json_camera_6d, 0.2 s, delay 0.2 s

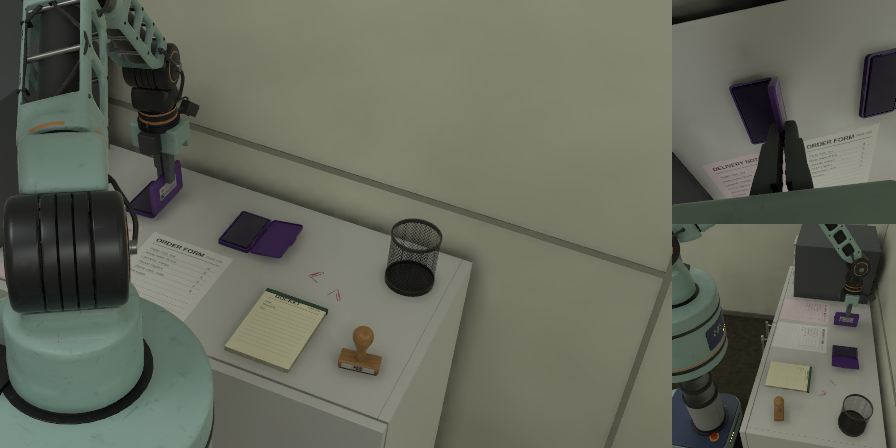R -287 -64 1909, 2 81 58, 92 21 -33, 3. Camera 1191, 9 -78 -62
{"arm": {"position": [-0.287, -0.064, 1.909], "rotation": [0.391, -0.542, 0.744, 0.920, 0.210, -0.330], "gripper": 0.003}}

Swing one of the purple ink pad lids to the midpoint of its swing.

{"arm": {"position": [-0.287, -0.063, 1.909], "rotation": [0.389, -0.543, 0.744, 0.921, 0.200, -0.335], "gripper": 0.018}}
